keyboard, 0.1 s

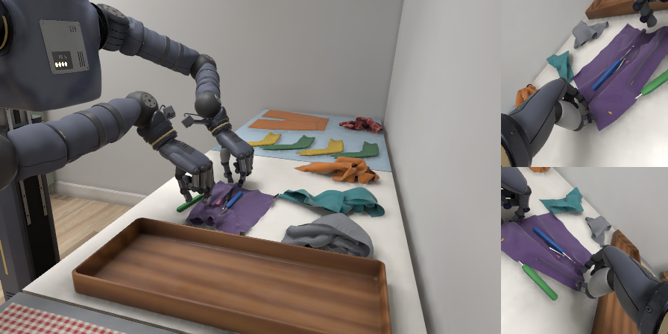R -107 345 743, 4 100 0, 98 -4 -19, 9, tips 15 29 124, 15 64 125, 7 43 74, -10 41 66, -22 39 59. L -27 382 934, 3 100 -2, -82 3 57, 7, tips 15 -31 124, 16 -62 125, 7 -44 74, -10 -40 66, -21 -39 60. Base. Camera 401, 1 34 94, 100 -4 0

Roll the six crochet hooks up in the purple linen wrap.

R> a5 r1 w3 e1 L> x5 thumb 0 -1 0 index 1 2 0
